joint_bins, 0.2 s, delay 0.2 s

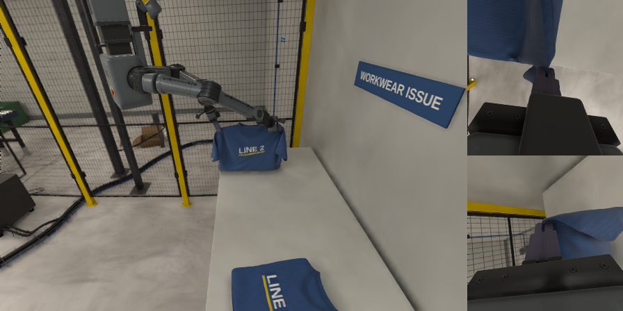R joints 82 53 -121 58 2 5 -18, 737 -498 1148, 82 12 -56, -40 -58 -71, 3. L joints 84 -22 -101 67 -62 -13 145, 417 -271 1152, 21 -30 -93, -55 -82 14, 3. Torso joints 663. Base. Camera -219 -1438 1713, 46 73 -49, 83 -56 -5

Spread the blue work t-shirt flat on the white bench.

134 130 125 132 126 127 129 0 131 128 131 130 125 129 130 1 121 128 128 128
